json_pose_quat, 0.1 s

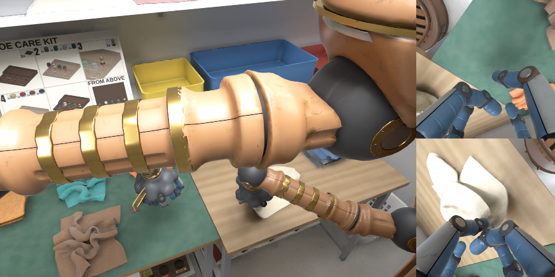R 424 122 128, 33 -32 -89, 0 94 -35, 3, tips 0 -6 176, -21 0 142, -1 16 178, -72 0 179. L 483 448 179, 18 -14 -97, 0 99 -14, 39, tips 0 30 179, -21 0 142, 0 -29 179, -72 0 179. Base. Camera -108 506 920, 73 -27 -64, -34 -94 1
{"right": {"position": [0.424, 0.122, 0.128], "rotation": [0.165, -0.031, 0.971, -0.173], "gripper": 0.003, "thumb": [0.000, -0.006, 0.176], "index": [-0.021, 0.000, 0.142], "middle": [-0.001, 0.016, 0.178], "ring": [-0.072, 0.000, 0.179]}, "left": {"position": [0.483, 0.448, 0.179], "rotation": [0.088, -0.007, 0.994, -0.071], "gripper": 0.039, "thumb": [0.000, 0.030, 0.179], "index": [-0.021, 0.000, 0.142], "middle": [0.000, -0.029, 0.179], "ring": [-0.072, 0.000, 0.179]}, "base": [0.000, 0.000, 0.000]}

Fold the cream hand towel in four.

{"right": {"position": [0.426, 0.142, 0.110], "rotation": [0.169, -0.037, 0.963, -0.205], "gripper": 0.000, "thumb": [0.000, 0.005, 0.169], "index": [-0.020, 0.000, 0.142], "middle": [0.000, 0.003, 0.171]}, "left": {"position": [0.483, 0.457, 0.179], "rotation": [0.087, -0.007, 0.994, -0.070]}}
